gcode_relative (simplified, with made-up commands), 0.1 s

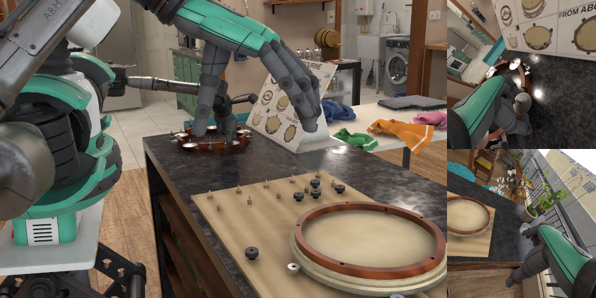R 302 -394 328, 5 -2 -100, 96 -29 5, 96, tips 15 -12 123, 21 106 124, 4 106 125, -13 107 122, -28 104 102. L 457 531 18, 0 -1 -100, -35 -94 0, 31, tips 16 -16 107, 16 -79 108, 6 -44 71, -10 -40 62, -21 -39 57. Base. Camera 193 -840 444, 16 94 -30, 98 -19 -6

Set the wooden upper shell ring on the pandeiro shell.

T1 G91 G1 X2.9 Y1.0 Z-2.1 A0.2 B0.1 C-0.7 S96.0
T2 G91 G1 X0.0 Y0.0 Z9.4 A0.0 B0.0 C0.0 S30.5
T2 M100 (middle) 0.0 0.3 1.0
